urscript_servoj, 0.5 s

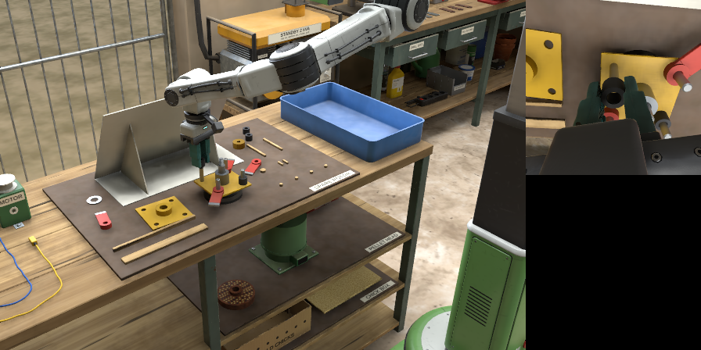R joints -97 80 108 75 -84 -70 5, 619 445 118, 0 0 -100, 26 -97 0, 24. Torso joints 581. Base. Camera -628 1198 903, 68 -53 -50, -62 -78 -1
servoj([-1.7001, 1.3940, 1.8777, 1.3075, -1.4703, -1.2299, 0.0894])
rq_move(190)
set_torso([0.581])
set_base([0.000, 0.000, 0.0000])

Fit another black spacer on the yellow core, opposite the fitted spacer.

servoj([-1.6805, 1.3213, 1.8956, 1.2366, -1.4259, -1.1869, 0.1158])
rq_move(220)
set_base([0.000, 0.000, -0.0001])
